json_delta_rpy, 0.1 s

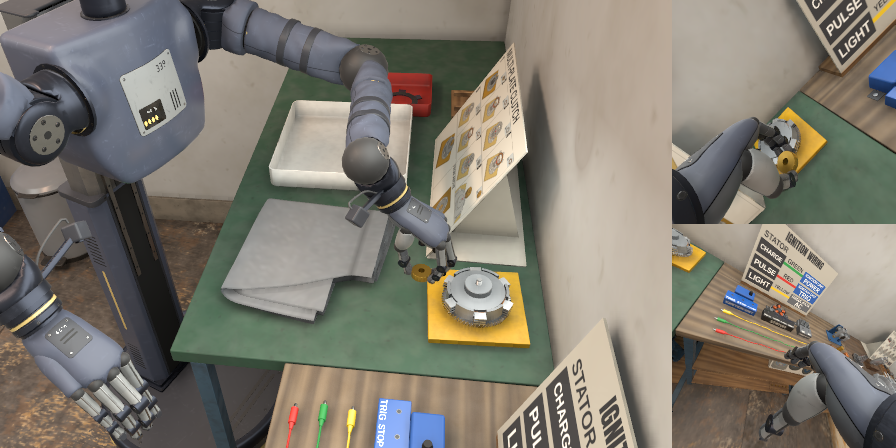R 415 -447 1052, 0 0 -100, 100 0 0, 96, tips 15 -12 123, 21 106 124, 4 106 125, -13 107 122, -28 104 102. L 634 15 956, -1 0 -100, -99 -17 1, 27, tips 15 -25 124, 24 -66 125, 6 -67 125, -10 -43 56, -22 -42 51. Camera 892 -688 1705, -39 65 -65, 87 49 -4

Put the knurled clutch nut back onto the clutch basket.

{"left": {"position": {"x": 9.6, "y": 6.0, "z": -0.8}, "rotation": {"roll": 0.2, "pitch": 0.0, "yaw": 4.1}, "grip": 0.12}}
